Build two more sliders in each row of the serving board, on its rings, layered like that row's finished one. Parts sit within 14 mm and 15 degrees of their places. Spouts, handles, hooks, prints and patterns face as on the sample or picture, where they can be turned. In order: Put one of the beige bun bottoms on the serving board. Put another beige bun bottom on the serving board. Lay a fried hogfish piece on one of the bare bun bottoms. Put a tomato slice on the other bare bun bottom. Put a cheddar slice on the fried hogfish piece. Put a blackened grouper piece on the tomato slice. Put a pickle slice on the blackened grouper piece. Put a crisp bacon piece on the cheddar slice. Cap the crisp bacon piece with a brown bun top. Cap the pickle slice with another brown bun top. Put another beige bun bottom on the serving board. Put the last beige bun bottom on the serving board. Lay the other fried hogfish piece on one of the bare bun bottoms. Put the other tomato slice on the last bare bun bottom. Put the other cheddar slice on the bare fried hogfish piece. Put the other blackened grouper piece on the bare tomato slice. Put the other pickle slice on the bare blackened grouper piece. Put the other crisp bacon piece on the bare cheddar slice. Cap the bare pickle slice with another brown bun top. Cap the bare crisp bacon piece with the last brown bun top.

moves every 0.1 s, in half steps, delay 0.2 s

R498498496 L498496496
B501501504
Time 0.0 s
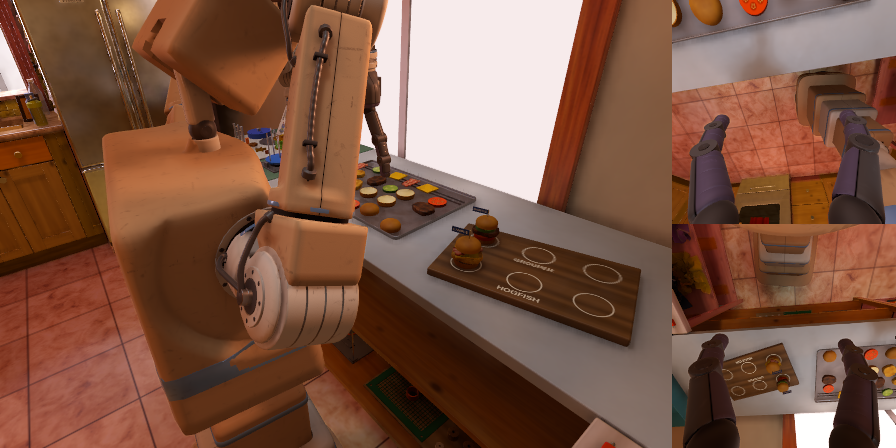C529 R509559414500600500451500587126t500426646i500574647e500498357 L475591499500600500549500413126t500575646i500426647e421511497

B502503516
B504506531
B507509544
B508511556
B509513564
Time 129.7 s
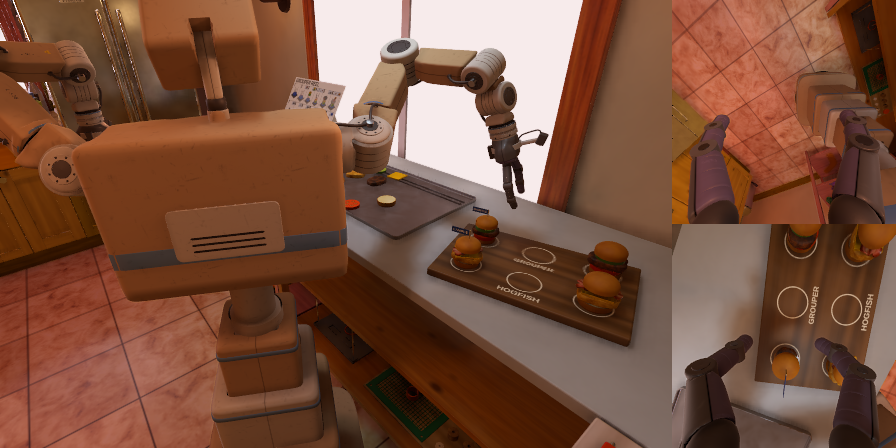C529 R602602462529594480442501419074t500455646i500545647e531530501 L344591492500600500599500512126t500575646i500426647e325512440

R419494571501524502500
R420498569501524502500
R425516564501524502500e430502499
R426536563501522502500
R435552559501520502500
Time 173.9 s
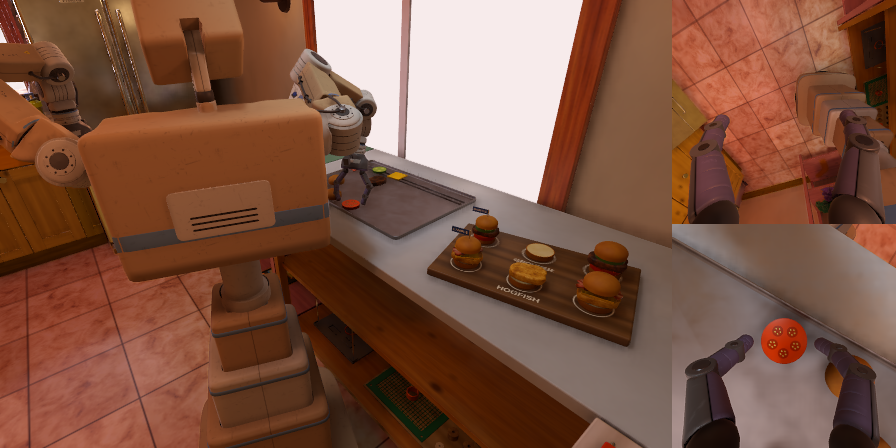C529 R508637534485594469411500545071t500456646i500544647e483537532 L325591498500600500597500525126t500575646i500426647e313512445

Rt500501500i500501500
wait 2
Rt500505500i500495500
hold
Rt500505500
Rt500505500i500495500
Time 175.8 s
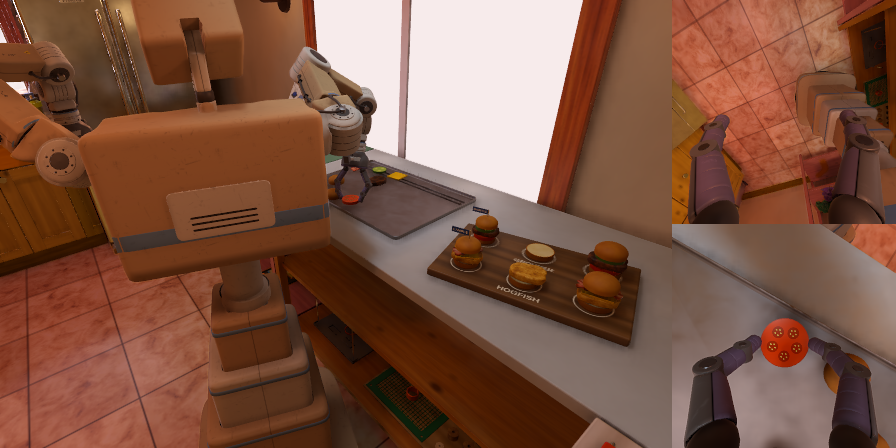C529 R509628533485594470410500543054t500466646i500536646e482531529 L325591498500600500597500525126t500575646i500426647e313512445

R568448444500470500500
R579462434498464501500
R582472431498464501500t500505499i500494499
R583474432498464501500
R586472431499464498500
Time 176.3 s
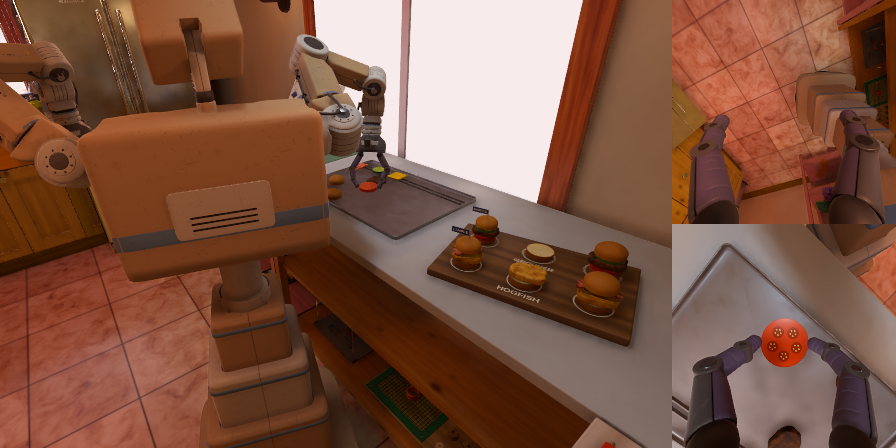C529 R528616517494594467401499516053t500466646i500535646e483527527 L325591498500600500597500525126t500575646i500426647e313512445

R585472429499462498500e526502507
R583474430497462499500e533500508
R585474429497464499500
R587472428499464498500
R587472428499462498500
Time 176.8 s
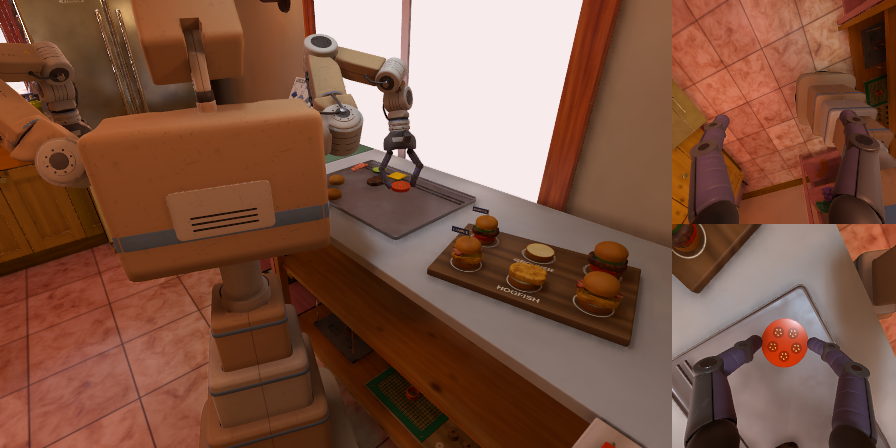C529 R551609499505594467401499483052t500467645i500535646e493526529 L325591498500600500597500525126t500575646i500426647e313511445

R585472429498462496500
R583474430498464496500
R583476430499464498500
R583482430499462498500
R584488427499462498500
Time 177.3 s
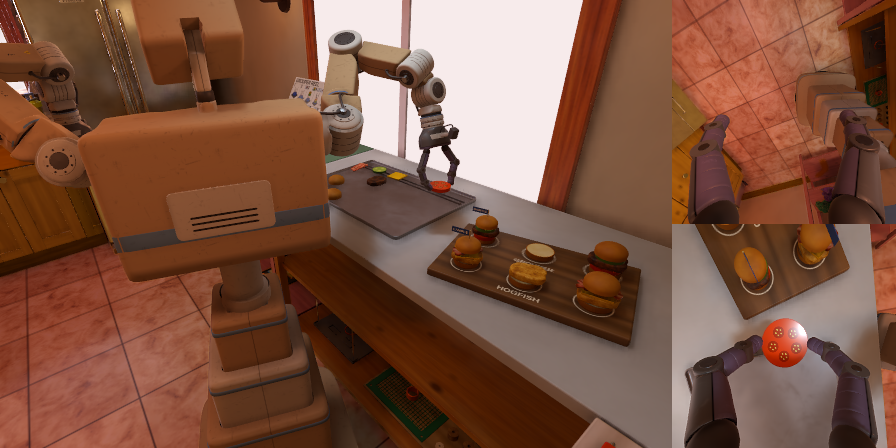C529 R574603481516594471413500451051t500467645i500535646e513524528 L325591498500600500597500525126t500575646i500426647e313511445

R586492426499462498500e592486457
R584494427499462498500
R586494426499462498500
R583504430501464497500
R582518431501464497500
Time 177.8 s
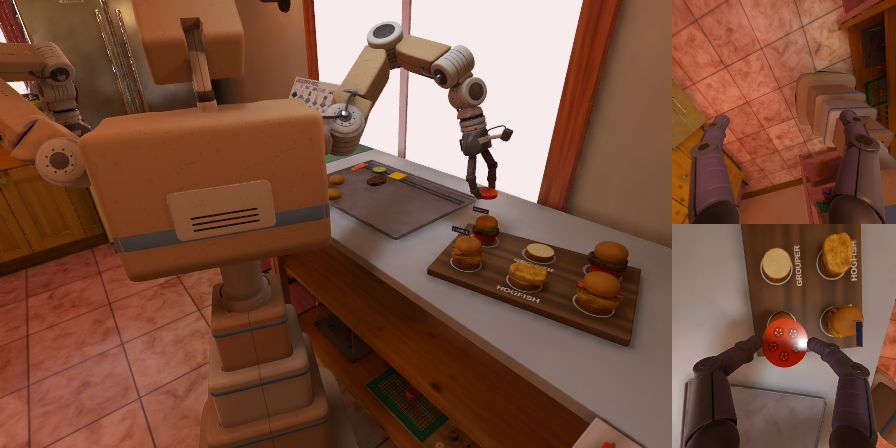C529 R597602461525594478435499424051t500467645i500535646e539521515 L325591498500600500597500525126t500575646i500426647e313511445

R575538436501466497500
R569556441499470498500
R558568451499474498500
R547570464501478497500
R532562475501486497500
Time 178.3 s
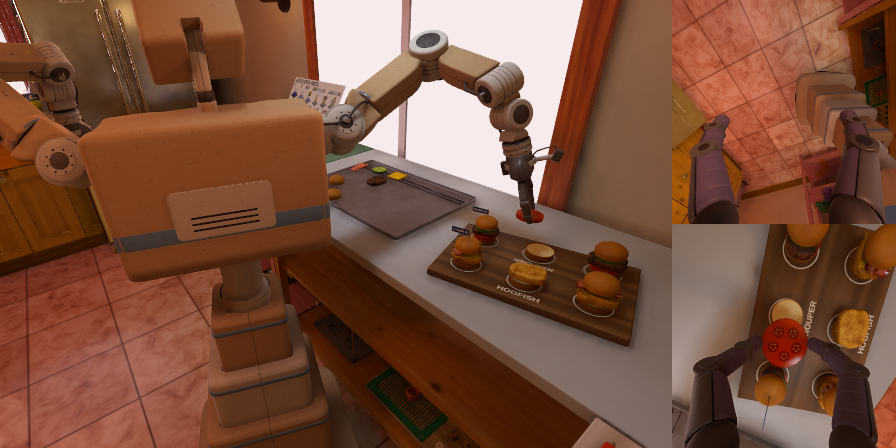C529 R615616446530594486459499409051t500467645i500535646e561530496 L326591498500600500597500525126t500575646i500426647e313511446

R517548485501492497500
R505528493501496497500
R501510497
hold
hold
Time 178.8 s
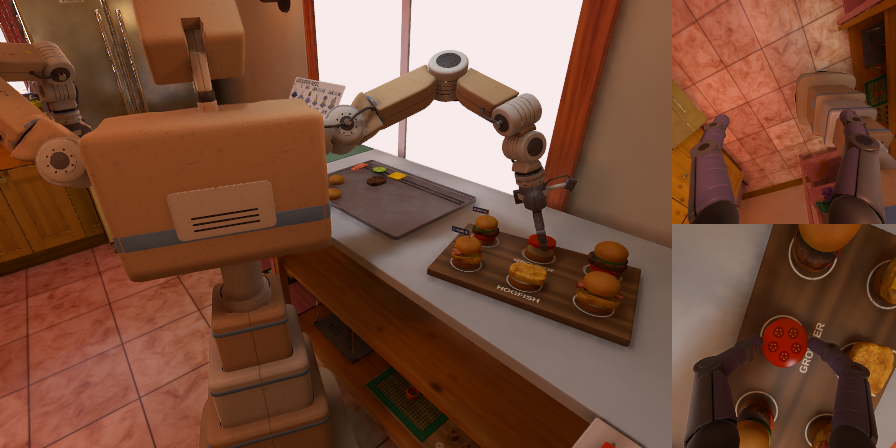C529 R619625443532594488464500407051t500467645i500535646e566538491 L325591499500600500597500525126t500575646i500426647e313511446

hold
hold
hold
R496496497
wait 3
R499510498
R499520498
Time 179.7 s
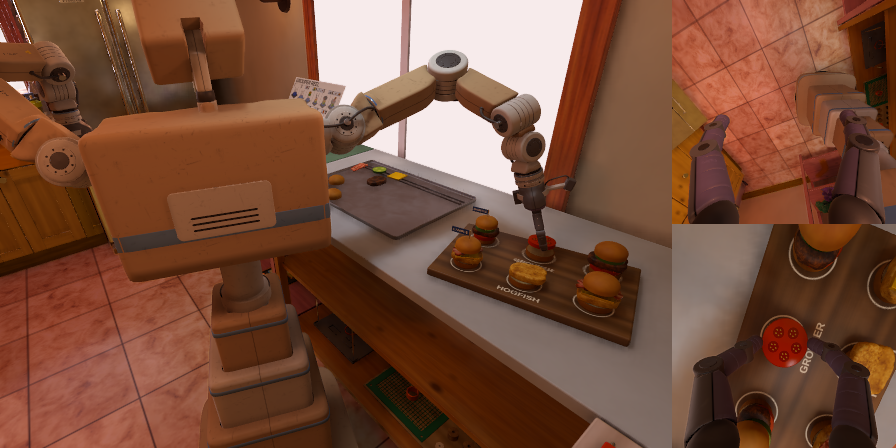C529 R619625443532594488464500407051t500467645i500535646e566537491 L326591498500600500597500525126t500575646i500426647e313511446

R498518496
R498512496
hold
hold
hold
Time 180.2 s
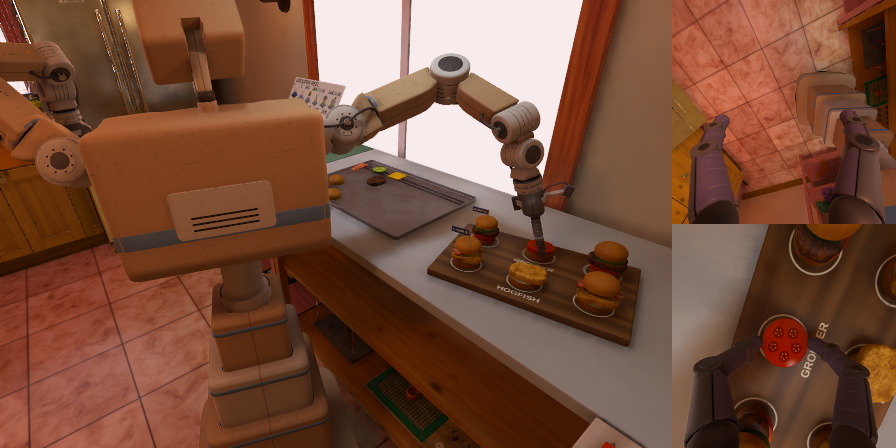C529 R619630443532594488464500407051t500467645i500535646e567539490 L326591498500600500597500525126t500575646i500426647e313511446

Rt500502500i500497500
Rt500501500i500499500
R499494498t500498500i500502500
R499492498t500496500i500504500
R497478499t500490500i500508500
R496460502500496500500
R489436514500488500500i500504500e480462514
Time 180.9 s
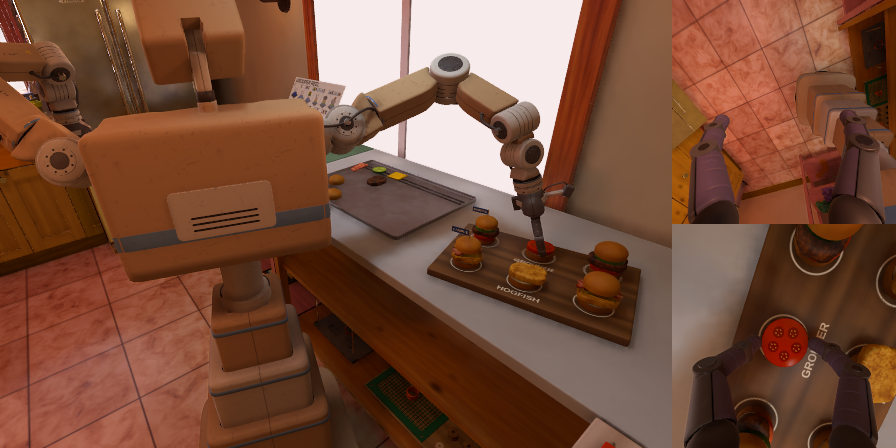C529 R619629444532594488464500407057t500464646i500537646e567538491 L326591498500600500597500525126t500575646i500426647e313511446

R482422531502482499500
R475422548501472497500
R469436560499466498500
R468450565500462500500
R466460566502462499500
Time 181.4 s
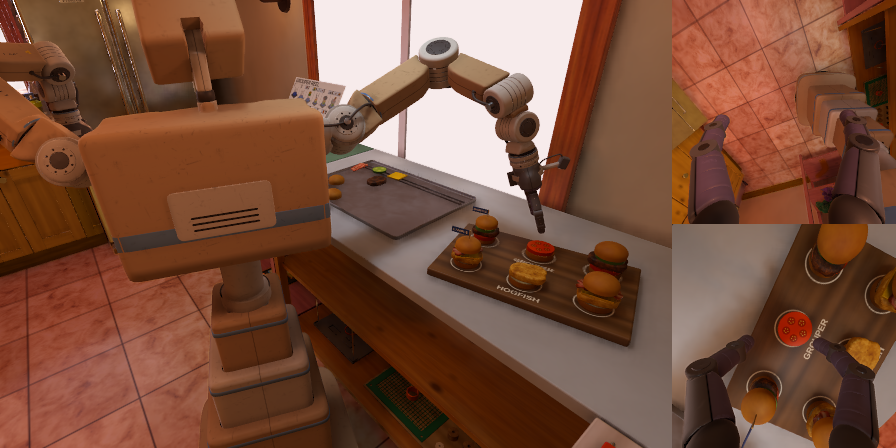C529 R614610454536593494484500401069t500457646i500543646e558527498 L325591498500600500597500525126t500575646i500426647e313511446

R466470566502462499500
R466478566502462499500
R468486565502462499500
R469492564502462499500
R468500567502462499500
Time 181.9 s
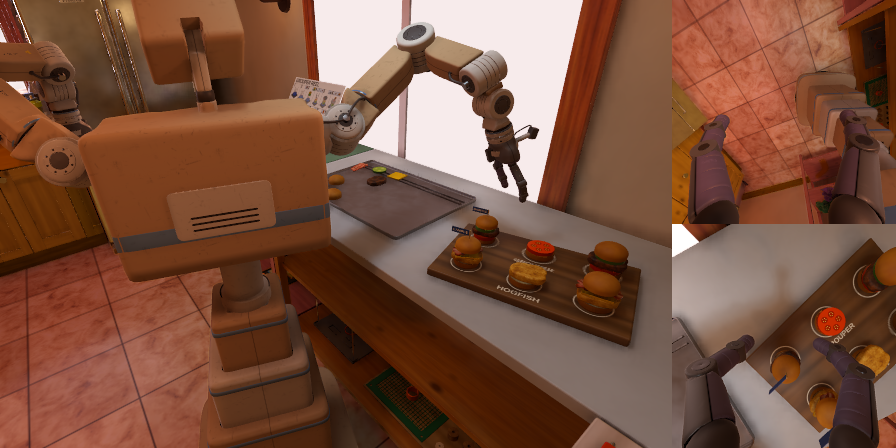C529 R605603473537593507520500402069t500457646i500543646e548521506 L325591498500600500597500525126t500575646i500426647e313511446

R468506567502462499500e466482517
R468510565502462499500e465472506
R467510563502462499500
R469510564501464497500
R470510566502462499500
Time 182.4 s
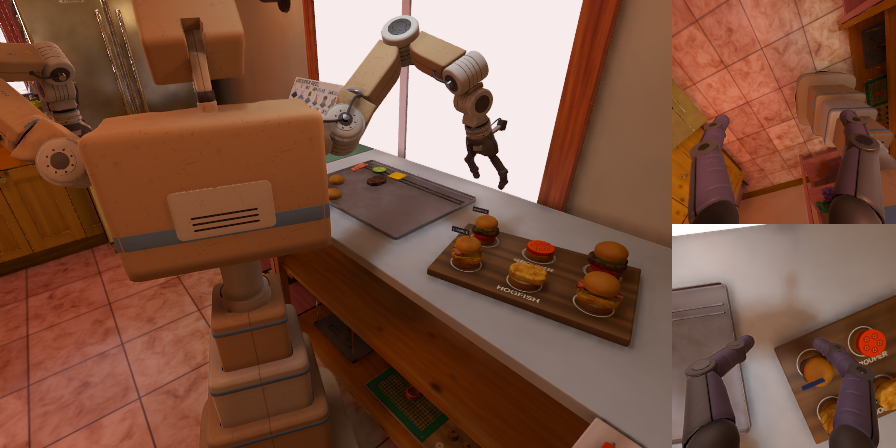C529 R596605492533592521553500415069t500457646i500543646e540517511 L325591498500600500597500525126t500575646i500426647e313512445

R469510564504462498500
R469510564504462498500
R468512567502462499500
R468510567502462499500
R469510564504464500500
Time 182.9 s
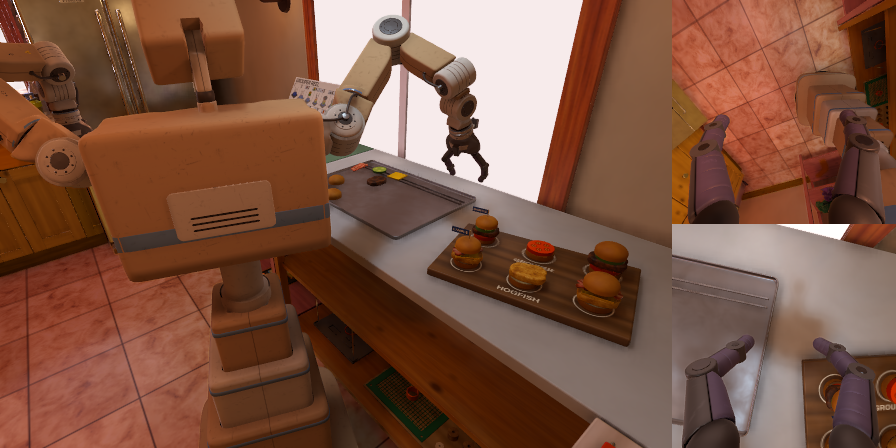C529 R589608509526591531577500436069t500457646i500543646e534519516 L325591498500600500597500525126t500575646i500426647e313512445

R469510564504464500500e488502508
R470512566504462498500e488490499
R470510566502462499500e492490497
R468510567503462501500
R470510566504462500500
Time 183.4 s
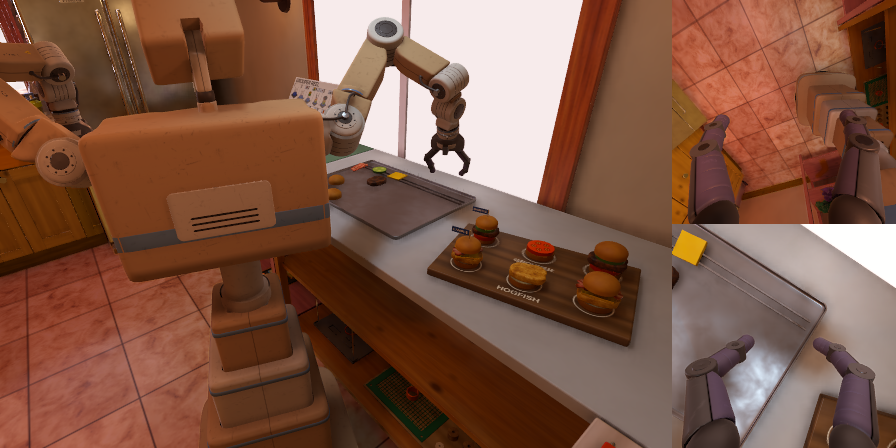C529 R580612528514590540594500467069t500457646i500543646e531518517 L325591498500600500597500525126t500575646i500426647e313511445

R471510568504462500500
R470510566503462501500
R468510567502462499500
R470510566504464498500
R471510568504464500500
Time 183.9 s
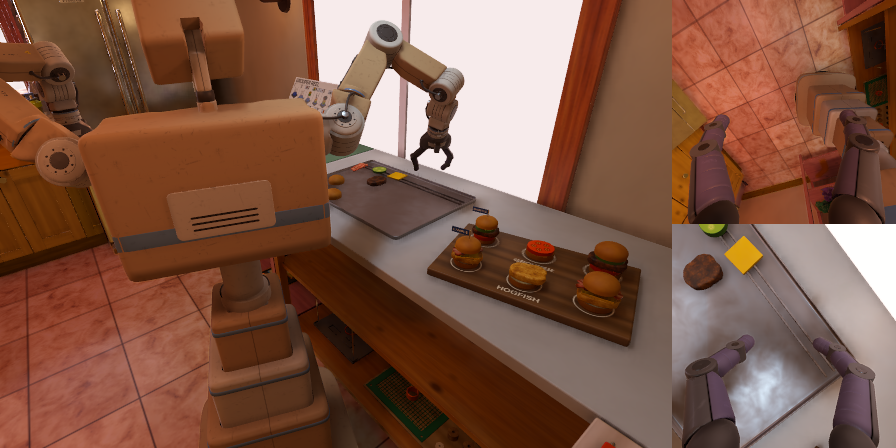C529 R572616547499590544600500502069t500457646i500543646e530523521 L325591499500600500597500525126t500575646i500426647e313511445

R472510565505464502500
R471510568503462501500
R471510568503462501500e518528505
R471510568504462500500
R471508568504464500500
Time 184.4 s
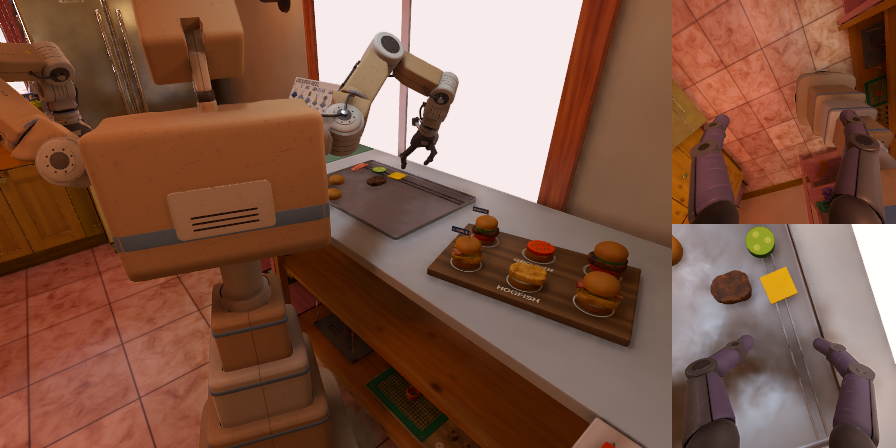C529 R563620566483589542593500537069t500457646i500543646e533530524 L325591498500600500597500525126t500575646i500426647e313512445

R470514566503464501500
R474518560503468501500
R480522546503476501500
R487524529503484501500
R495516512503492501500
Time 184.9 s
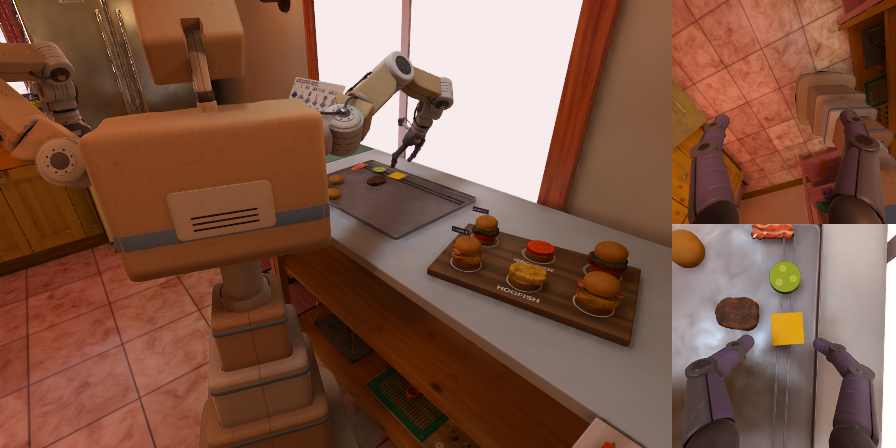C529 R555625584469588536576500565069t500457646i500543646e541545524 L325591499500600500597500525126t500575646i500426647e313512445

hold
hold
hold
hold
hold
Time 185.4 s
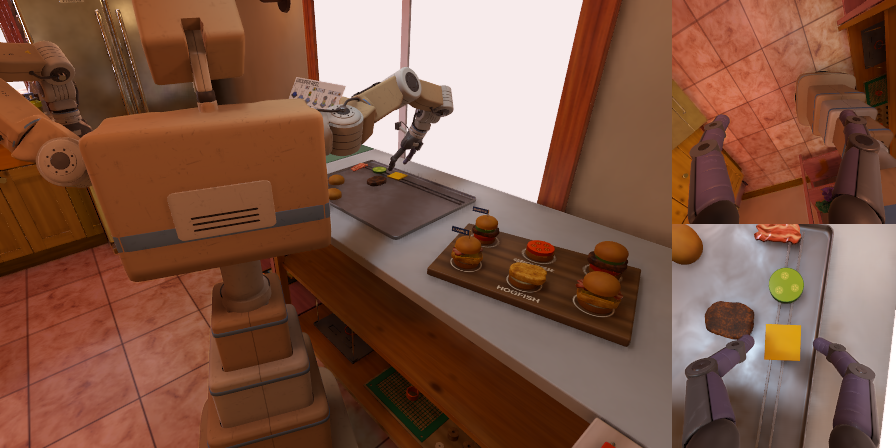C529 R555628587466587535572500569069t500457646i500543646e544549524 L325591498500600500597500525126t500575646i500426647e313512445

hold
R497496495
hold
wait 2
R496512497
R496528497502502499500
